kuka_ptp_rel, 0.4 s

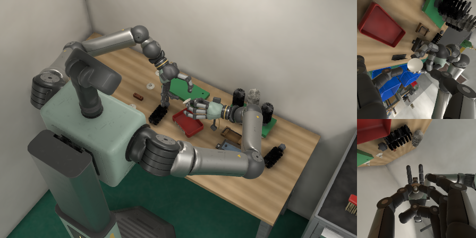R joints 50 44 -66 78 -55 57 -47, 498 -75 179, -22 97 -9, -90 -17 39, 11, tips 0 -17 146, 23 31 146, 0 11 145, -23 -22 97. L joints 60 32 -59 95 -70 11 -105, 508 -37 208, -13 -75 -65, 39 -64 66, 55, tips 0 37 135, 23 -103 129, 0 -36 136, -23 -103 129. Torso joints 783. Base. Camera -481 -709 1696, 48 34 -81, 55 -83 -3

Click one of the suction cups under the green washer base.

R: GRIP(0.0)
L: PTP_REL {A1 0.23, A2 -2.52, A3 -2.23, A4 -0.88, A5 -0.02, A6 -3.01, A7 0.41}
L: GRIP(51.0)
L: SET_thumb({thumb_x 0.0, thumb_y -2.1, thumb_z -2.6})
L: SET_index({index_x 0.0, index_y 0.2, index_z 1.3})
L: SET_middle({middle_x 0.0, middle_y 1.6, middle_z -2.4})
L: SET_ring({ring_x 0.0, ring_y 0.2, ring_z 1.3})
